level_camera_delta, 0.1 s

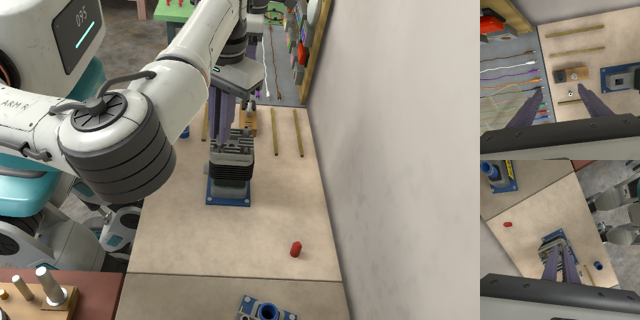R -1 458 529, 0 100 0, -81 0 58, 10. L 60 505 840, 0 100 0, -2 0 -100, 86. Base. Camera 644, 6 70 71, 100 -8 0

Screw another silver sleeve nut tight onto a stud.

R500503500500500500490 L500500500 B500500500
